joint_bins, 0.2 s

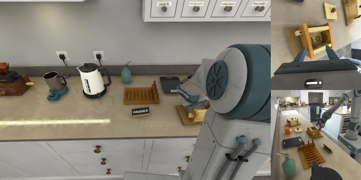R joints -11 7 -18 129 -57 34 35, 475 -158 122, 29 -54 -79, -1 -82 57, 69. Torso joints 523. Base. Camera 8 156 622, 75 6 -65, 7 -100 0

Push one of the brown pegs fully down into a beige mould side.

130 125 137 108 172 146 88 160 128 128 128 128
